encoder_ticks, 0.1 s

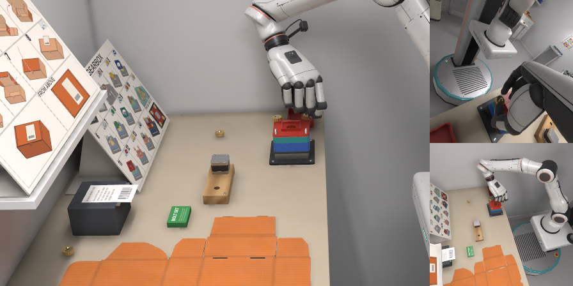R joints 39 32 82 -37 131 147, 436 -280 886, -2 4 -100, -57 82 4, 14, tips 24 41 154, 25 92 156, 9 62 103, -14 57 91, -31 56 80. Torso joints 405. Base. Camera 423 1433 1677, 13 -89 -44, -99 -11 -9
2493,2413,2983,1627,3535,3724,14,24,41,154,25,92,156,9,62,103,-14,57,91,-31,56,80,405,0,0,2048

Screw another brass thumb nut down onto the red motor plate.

2420,2404,2992,1459,3559,3487,14,24,42,154,25,92,156,9,62,105,-14,57,94,-30,56,82,405,0,0,2048
